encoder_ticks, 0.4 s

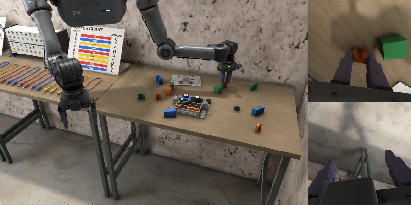R joints 31 -11 -12 81 -7 -114 22, 565 -81 212, 0 0 -100, 0 -100 0, 94. L joints 1 15 69 81 48 -96 70, 119 696 46, 0 0 -100, 12 -99 0, 28. Torso joints 663. Base. Camera 1351 55 775, -83 14 -55, 19 98 -3
2396,1928,1909,2974,1972,756,2298,94,2054,2214,2829,2966,2594,952,2843,28,663,0,0,2048

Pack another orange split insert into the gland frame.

2397,1928,1910,2973,1972,756,2298,94,1969,2227,2752,3082,2617,823,2889,0,663,0,0,2048
